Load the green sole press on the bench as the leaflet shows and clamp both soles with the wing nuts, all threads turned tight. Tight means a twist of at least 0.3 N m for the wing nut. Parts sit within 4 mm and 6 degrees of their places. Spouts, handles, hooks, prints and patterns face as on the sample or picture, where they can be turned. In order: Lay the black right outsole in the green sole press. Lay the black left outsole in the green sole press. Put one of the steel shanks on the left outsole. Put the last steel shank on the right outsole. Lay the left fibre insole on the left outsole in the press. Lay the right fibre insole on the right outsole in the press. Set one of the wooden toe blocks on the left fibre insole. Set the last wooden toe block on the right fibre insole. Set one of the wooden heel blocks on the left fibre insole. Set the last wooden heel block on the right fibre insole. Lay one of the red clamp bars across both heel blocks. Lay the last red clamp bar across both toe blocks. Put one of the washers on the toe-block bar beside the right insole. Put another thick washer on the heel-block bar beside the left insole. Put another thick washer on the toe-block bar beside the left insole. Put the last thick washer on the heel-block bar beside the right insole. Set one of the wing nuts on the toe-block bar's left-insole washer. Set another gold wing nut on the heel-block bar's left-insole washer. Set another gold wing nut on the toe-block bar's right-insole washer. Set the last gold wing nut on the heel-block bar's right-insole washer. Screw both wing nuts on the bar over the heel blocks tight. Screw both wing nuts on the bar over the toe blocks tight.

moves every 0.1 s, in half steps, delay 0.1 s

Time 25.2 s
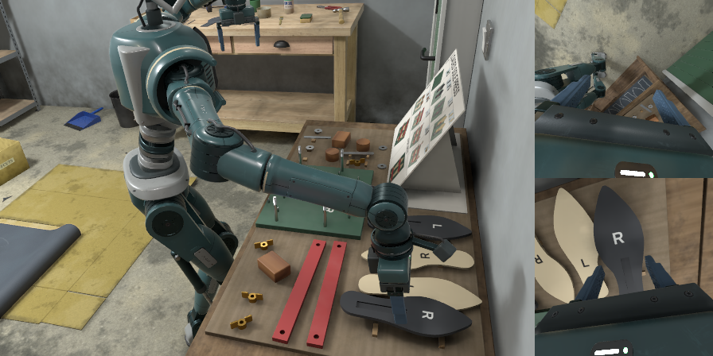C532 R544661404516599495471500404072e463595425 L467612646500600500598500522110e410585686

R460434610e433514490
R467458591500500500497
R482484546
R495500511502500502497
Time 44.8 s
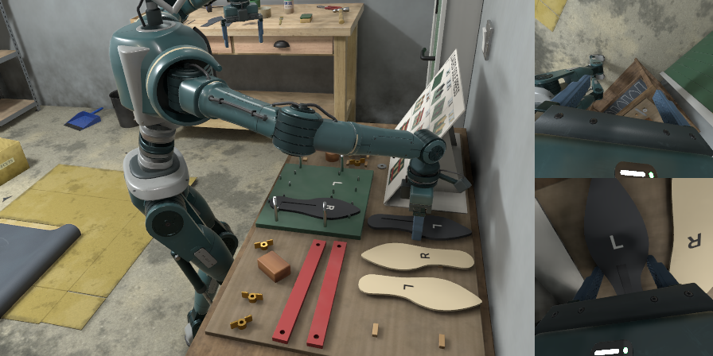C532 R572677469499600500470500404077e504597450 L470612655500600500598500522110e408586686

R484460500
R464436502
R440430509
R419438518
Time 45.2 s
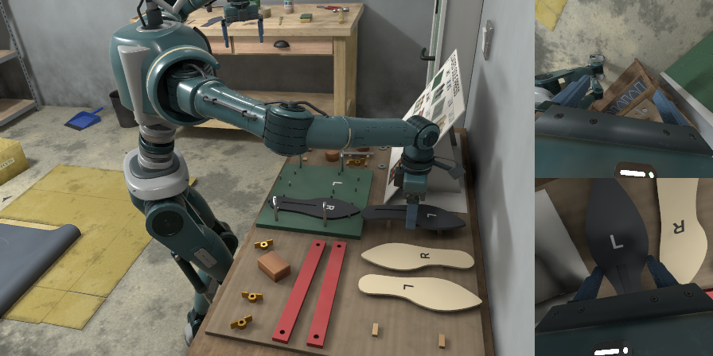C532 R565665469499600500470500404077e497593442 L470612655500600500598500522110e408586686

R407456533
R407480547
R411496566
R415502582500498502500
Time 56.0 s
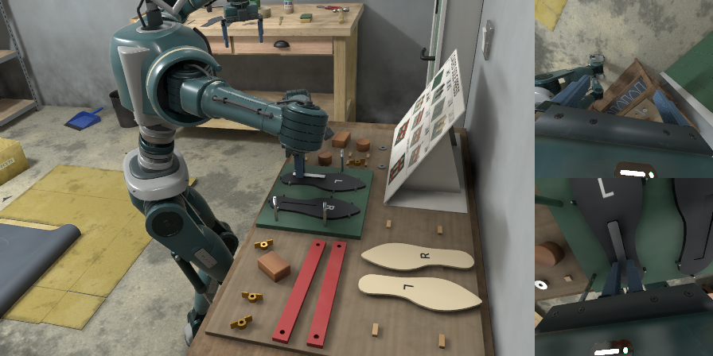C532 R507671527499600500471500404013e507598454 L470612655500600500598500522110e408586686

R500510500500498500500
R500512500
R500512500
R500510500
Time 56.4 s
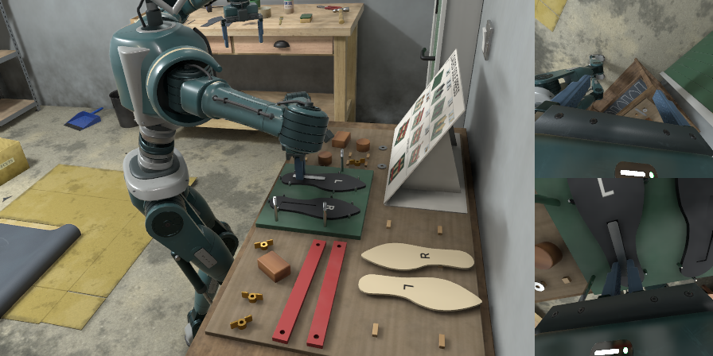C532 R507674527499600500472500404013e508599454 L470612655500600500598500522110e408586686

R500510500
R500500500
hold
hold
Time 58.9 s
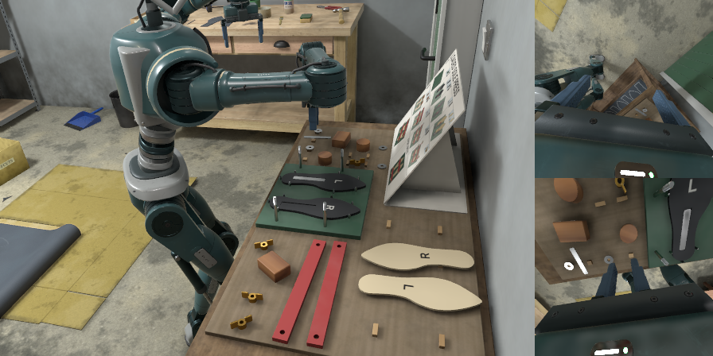C532 R523654568499600499475499403026e523591494 L470612655500600500598500522110e408587686

R544570614502496500500
R541576604
R534568583500498498500
R524548553
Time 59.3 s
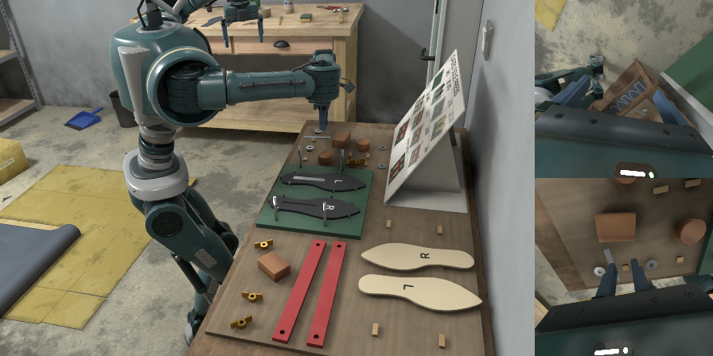C532 R531669591498600499477498403026e521600518 L470612655500600500598500522110e408587686

R514528530502498498500
hold
hold
hold
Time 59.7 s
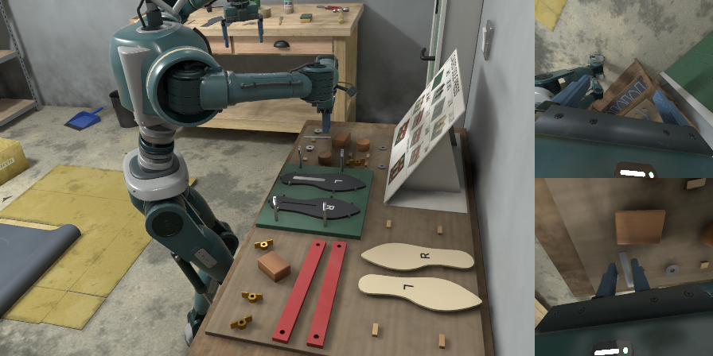C532 R533672595499600500478499402026e520602522 L470612655500600500598500522110e408587686

hold
R502510500
R502518500
R502528500
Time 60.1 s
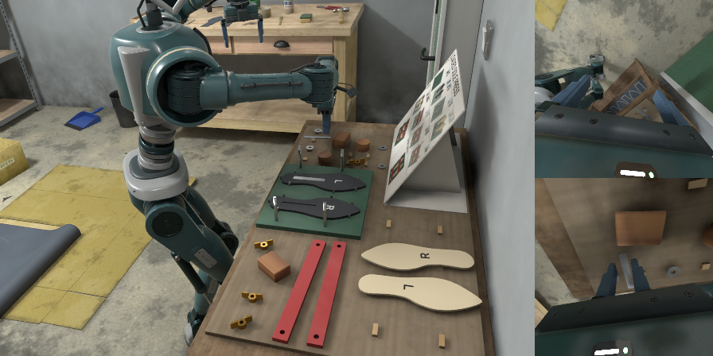C532 R533674595499600500478499402026e520603522 L470612655500600500598500522110e408587686

R502534500
R502528500
R500516500
hold
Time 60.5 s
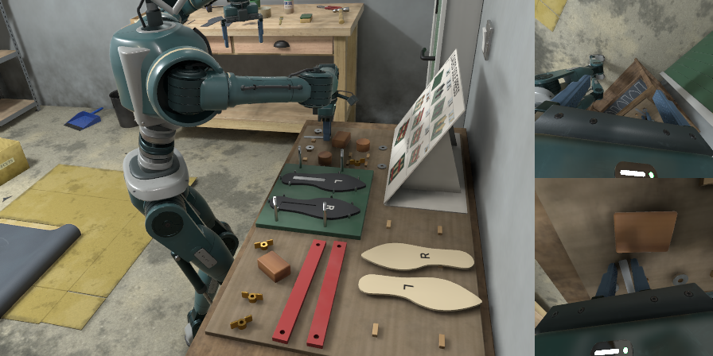C532 R534679595499600500478500402026e519606523 L470612655500600500598500522110e408587686

R500506500
hold
hold
R500504500500498500474
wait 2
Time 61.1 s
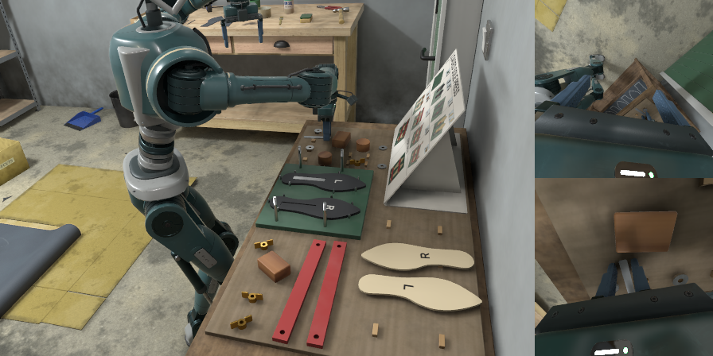C532 R534679595500600499479499402020e519606524 L470612655500600500598500522110e408587686

hold
hold
hold
R500496498
R499482496
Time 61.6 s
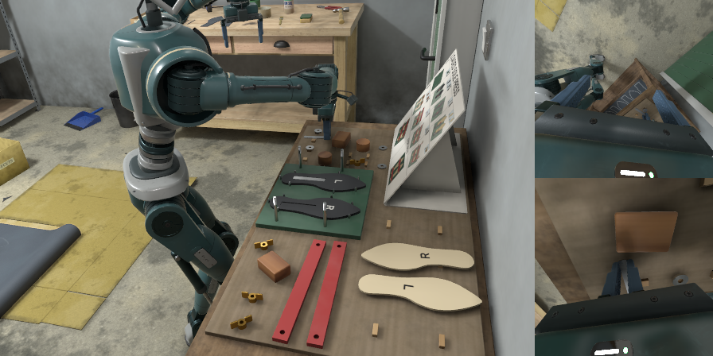C532 R534679595499600499479499402013e519606523 L470612655500600500598500522110e408587686

R496458481
R491434459500502500500
R485420430
R478416401500502502500
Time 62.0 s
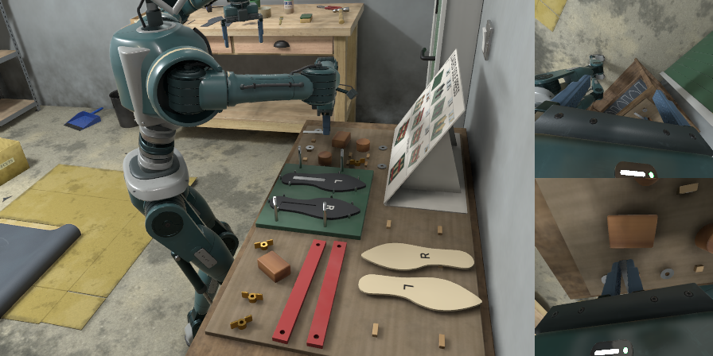C532 R532668588500600500478500402013e522598512 L470612655500600500598500522110e408587686

R474420384500502502500
R471430377500504500500
R471450375
R473474376498502502500
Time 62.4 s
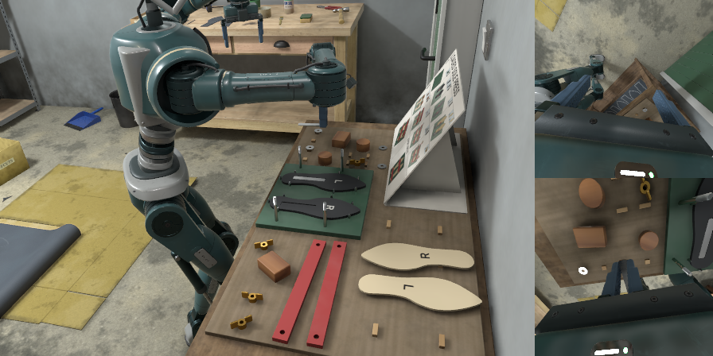C532 R527652563500600501476501403013e522591484 L470612655500600500598500522110e408587686

R473490376498502502500e460486382
R471498375498504502500
R471506377
R473516376498502502500
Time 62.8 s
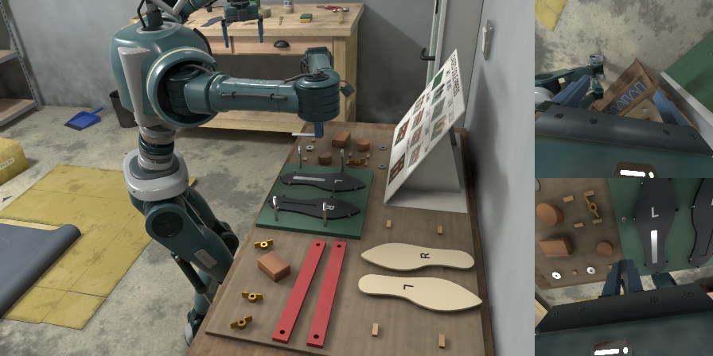C532 R521650536500600500474500403013e511590458 L470612655500600500598500522110e408587686

R473532376
R473554376498504500500
R472568382
R475574390
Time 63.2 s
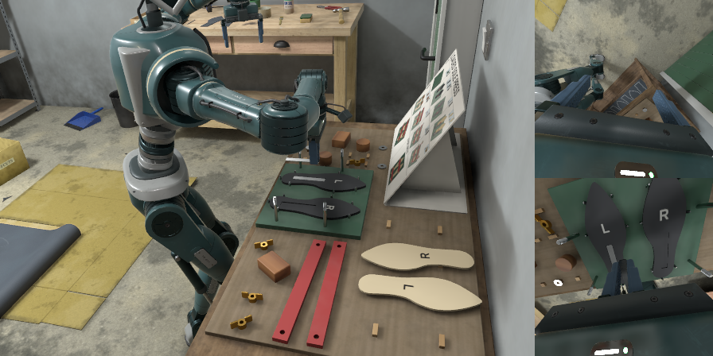C532 R515659509499600500472500404013e489594436 L470612655500600500598500522110e408587686

R481562413500502500500
R487544440
R494524467
R498510488
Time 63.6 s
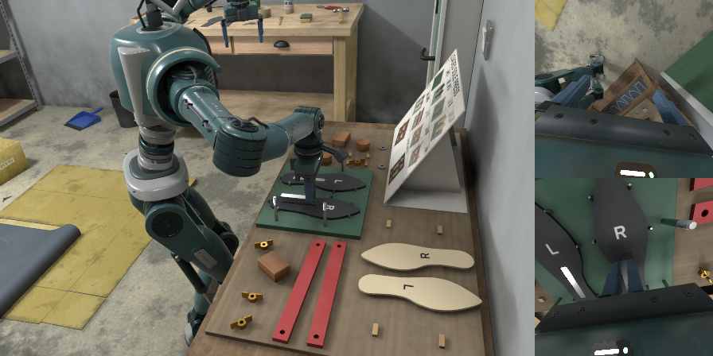C532 R511670493499600500471500404013e476594429 L470612655500600500598500522110e408587686

hold
hold
hold
R502502500
R502506502
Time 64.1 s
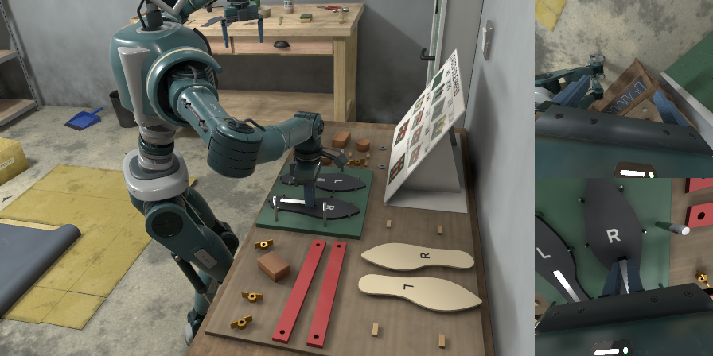C532 R511671492499600500471500404013e476594429 L470612655500600500598500522110e408587686

R502510502
R500512500
R500512500
R500510500
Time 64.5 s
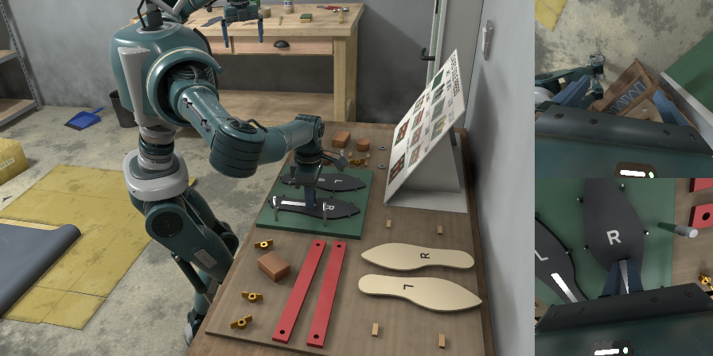C532 R511673492499600500471500404013e477594430 L470612655500600500598500522110e408587686

R500500500
hold
hold
hold
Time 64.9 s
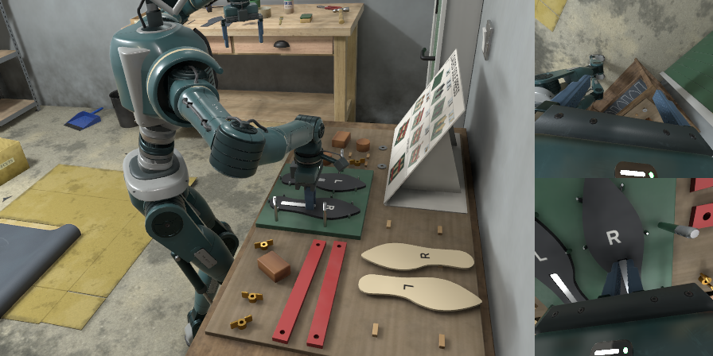C532 R511673492499600500471500404013e477594430 L470612655500600500598500522110e408587686

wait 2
R500500500500500500540
R500500502500500500540
R500500502500500500540
R500500500500500500540
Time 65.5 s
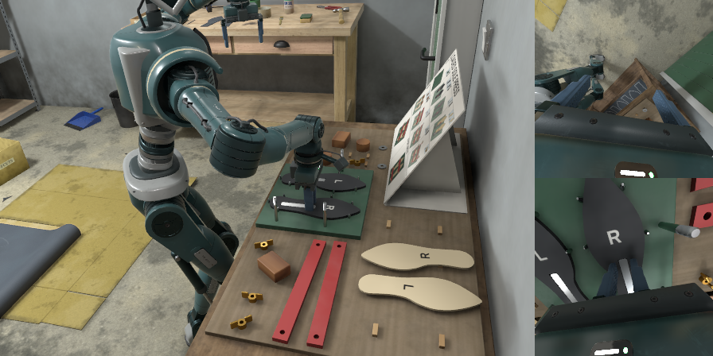C532 R511673492499600500471500404032e477595430 L470612655500600500598500522110e408587686

R500500498500500500540
R500500500500500500540
R500500500500500500538
hold
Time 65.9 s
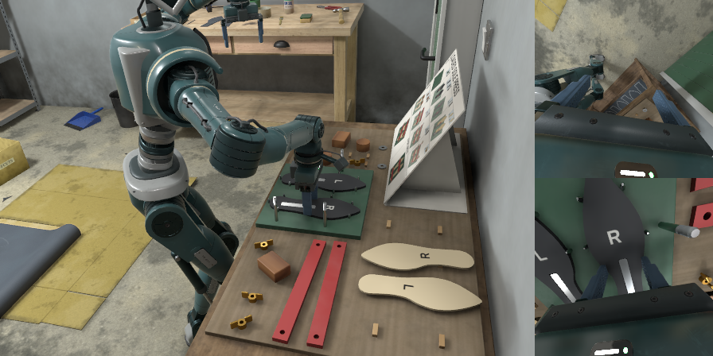C532 R511673492499600500471500404068e477594430 L470612655500600500598500522110e408587686

hold
hold
hold
hold
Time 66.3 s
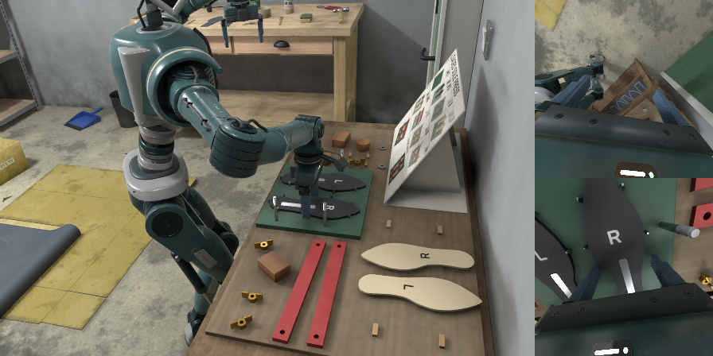C532 R511673492499600500471500404088e477594430 L470612655500600500598500522110e408587686

hold
R500490500
R500476500
R500462500
R500454498
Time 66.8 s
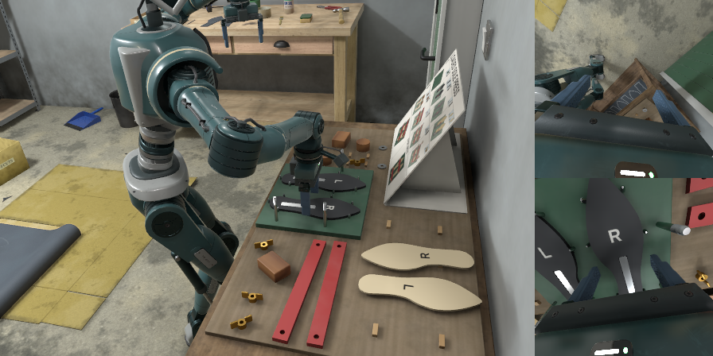C532 R511669492499600500471500404088e475594429 L470612655500600500598500522110e408587686

R503466490
R507484477
R516494454
R525498431
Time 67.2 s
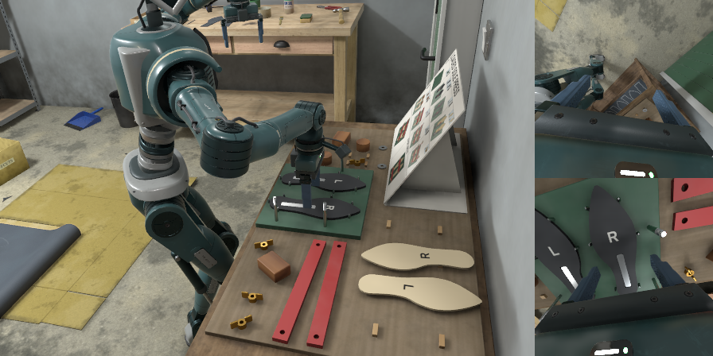C532 R513664487499600500471500404088e470593427 L470612655500600500598500522110e408587686

R533500413498502500500
R542500404
R549500401
R555500398e489502495
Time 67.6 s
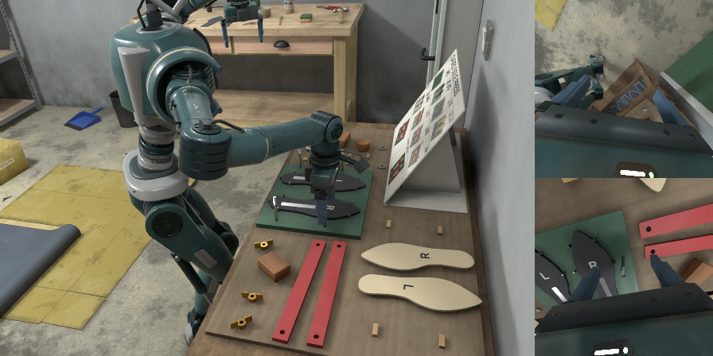C532 R522664467499600500470499405088e462591425 L470612655500600500598500522110e408587686

R561500395500500500500e504506499
R567500396e520506504
R574500394
R580500393500502500500
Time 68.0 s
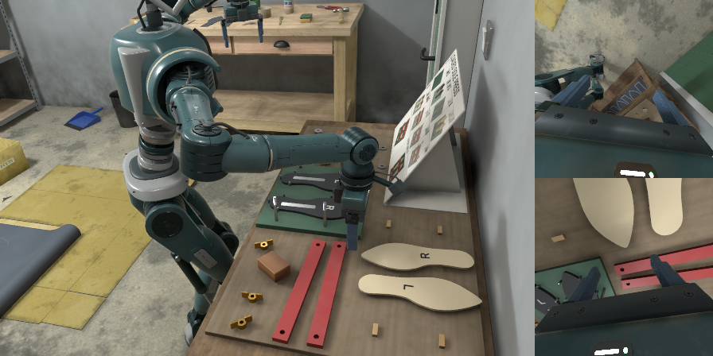C532 R537664443499600500470500405088e466593426 L470612655500600500598500522110e408587686

R581502397
R581504403
R571512418
R554526440
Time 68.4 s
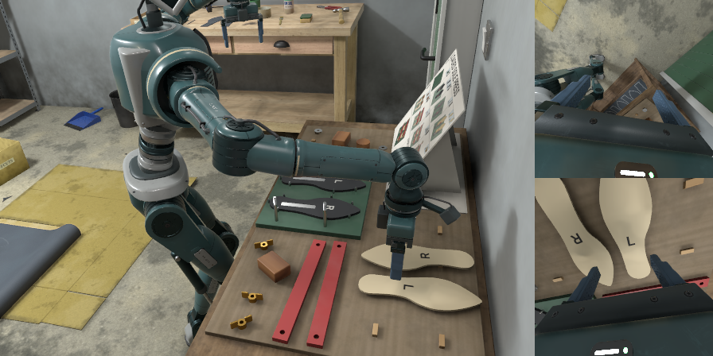C532 R554665422498600501469500405088e481594432 L470612655500600500598500522110e408587686

R534530466
R516524486
R504514497
hold
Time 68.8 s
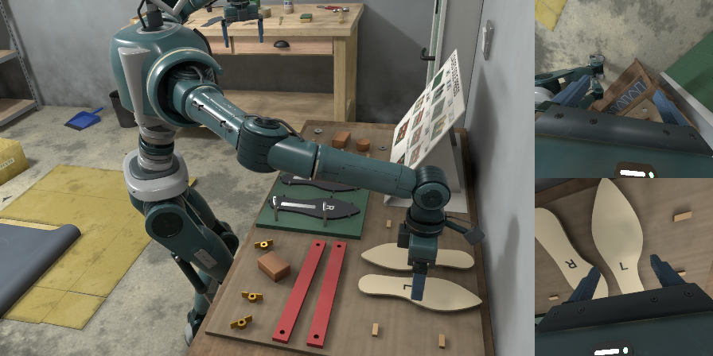C532 R558670417499600500469500405088e488597436 L470612655500600500598500522110e408587686

R502502502
hold
hold
hold
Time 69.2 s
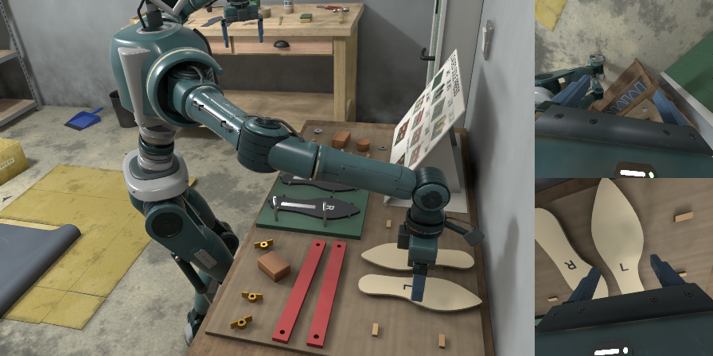C532 R558670417499600500469499405088e488597436 L470612655500600500598500522110e408587686

R500510500
R500520500
R500530500500498500500
R500534500e511502507
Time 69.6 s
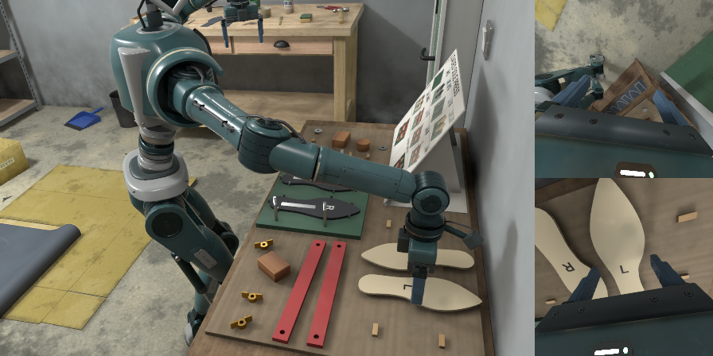C532 R558674417499600500470499405088e489598436 L470612655500600500598500522110e408587686

R502528502
R502514502
R500506500
hold
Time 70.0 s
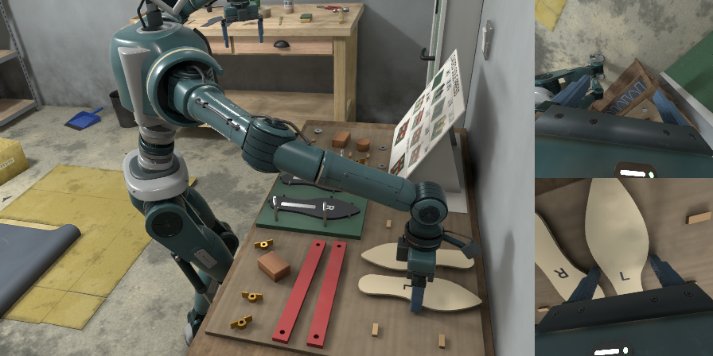C532 R558678417499600500470499405088e491598438 L470612655500600500598500522110e408587686

hold
R500500500500500500497
R500500500500500500496
R500500500500500500497
hold
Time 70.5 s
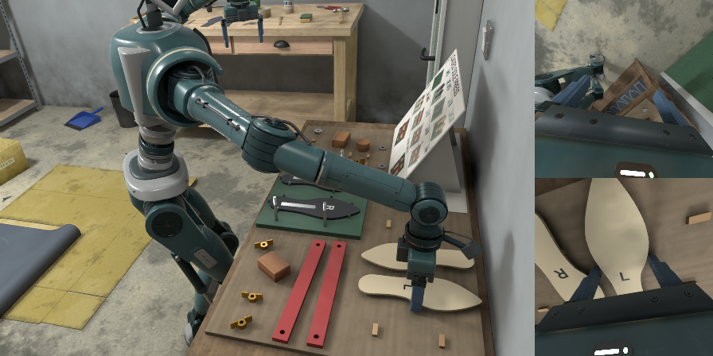C532 R558678417499600500470499405082e491598438 L470612655500600500598500522110e408587686

R500500500500500500497
hold
R500500500500500500497
hold
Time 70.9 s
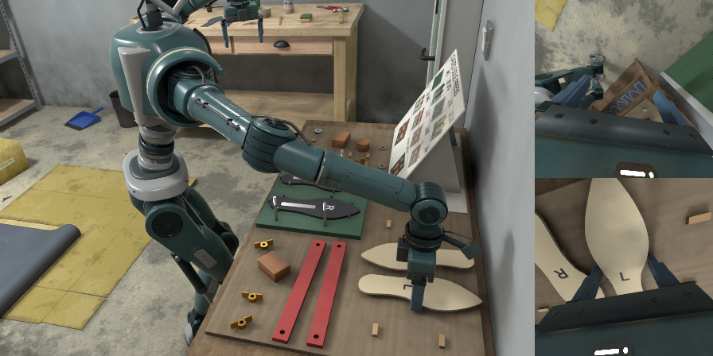C532 R558678417499600500470499405077e491598438 L470612655500600500598500522110e408587686

R500500500500500500497
hold
R500498500
R498486502
R497468510
R490444531
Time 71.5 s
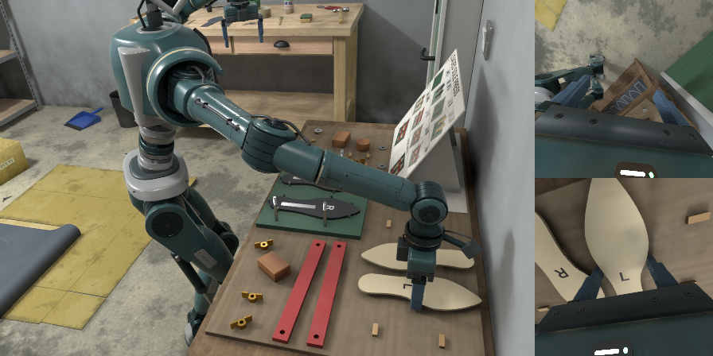C532 R558676418499600500470499405076e489597436 L470612655500600500598500522110e408587686

R479426556
R469416587
R460416610
R457424622
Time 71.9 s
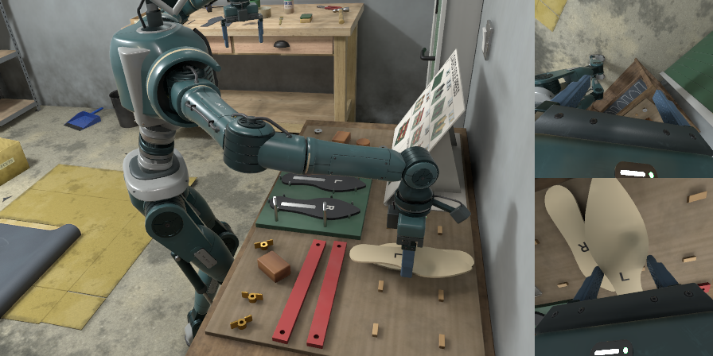C532 R553660433499600500470499405076e478593430 L470612655500600500598500522110e408587686

R456438624
R456464626
R456486626
R456498626
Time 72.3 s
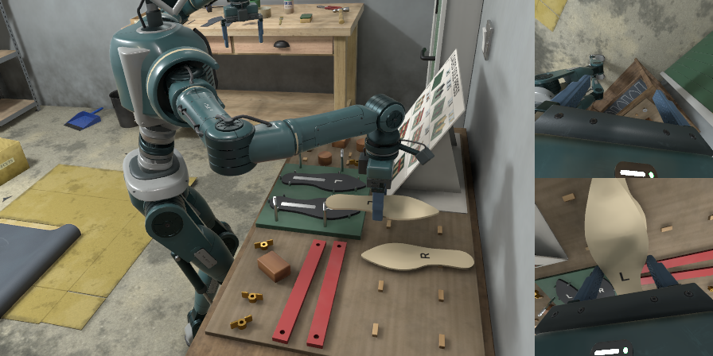C532 R544649460500600499470499405076e475592429 L470612655500600500598500522110e408587686

R456502628
R456510628
R456522628
R458542626e566502536
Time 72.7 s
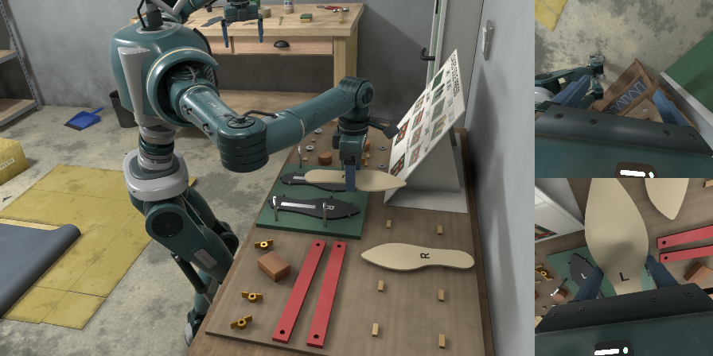C532 R534650487499600499470499405076e484593433 L470612655500600500598500522110e408587686

R458562624e575504548
R459572618502498500500
R465572604
R472554577
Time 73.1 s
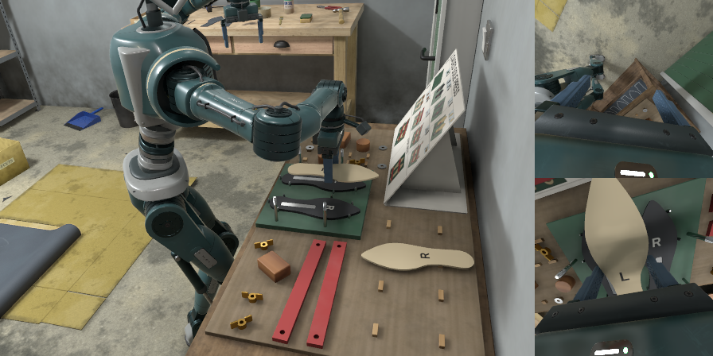C532 R525663513499600499471499404076e500596446 L470612655500600500598500522110e408587686

R482536548
R493516521
R499504506
hold
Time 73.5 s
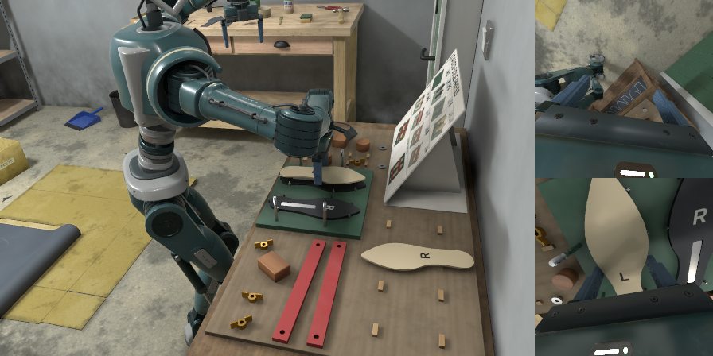C532 R521670522499600500471500404076e505599451 L470612655500600500598500522110e408587686

hold
R500500498
R500504498
R502508498
R502510498
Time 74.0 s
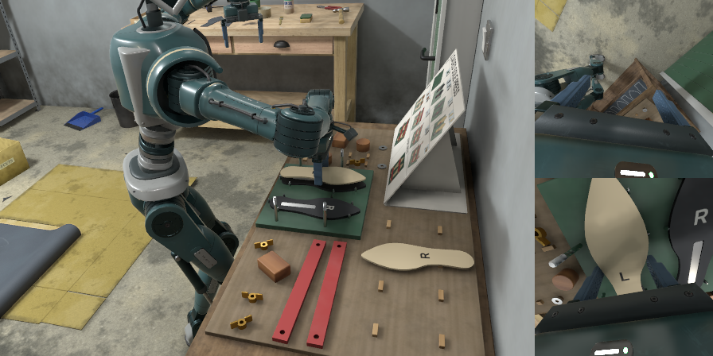C532 R522671522499600500471500404076e505599451 L470612655500600500598500522110e408587686

R500510500
R500512500
R500512500
R500510500
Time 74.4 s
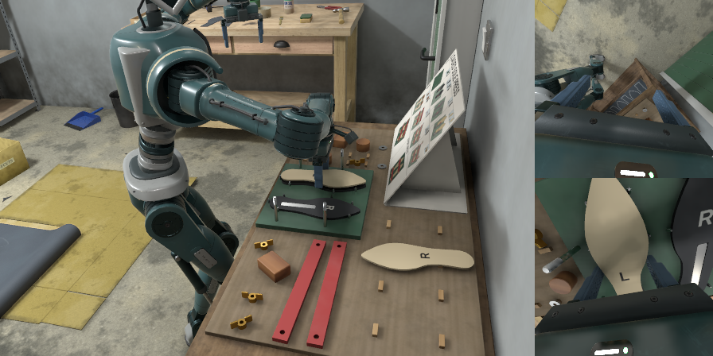C532 R522673522499600500471500404076e505600451 L470612655500600500598500522110e408587686

R500510500
R500500500
hold
hold
